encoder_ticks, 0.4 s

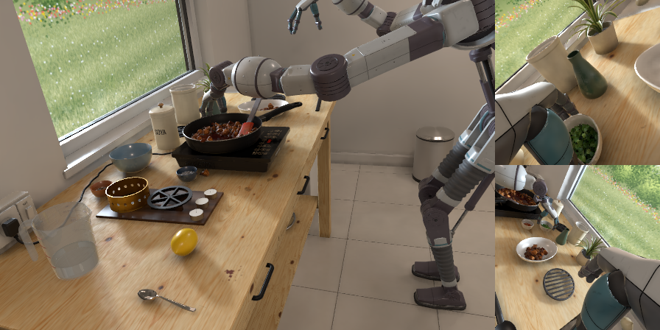R joints 73 57 -21 106 80 -92 -2, 681 -366 1214, 0 -1 -100, 82 58 -1, 119, tips 21 -14 152, 30 130 154, 6 130 155. L joints 89 28 -64 55 72 -55 -10, 975 202 927, 0 0 -100, -87 50 0, 95, tips 22 -1 154, 30 -115 155, 6 -116 155. Torso joints 497. Base. Camera 302 1655 1461, 32 -84 -43, -95 -31 -10
2880,2702,1806,3256,2953,1003,2025,119,21,-14,152,30,130,154,6,130,155,3057,2372,1325,2672,2864,1428,1931,95,22,-1,154,30,-115,155,6,-116,155,497,0,0,2048

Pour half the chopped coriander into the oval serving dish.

2880,2702,1806,3257,2953,1003,2025,119,21,-14,152,30,130,154,6,130,155,3057,2372,1325,2672,2864,1428,1931,92,22,-4,154,30,-113,155,6,-113,155,497,0,0,2048
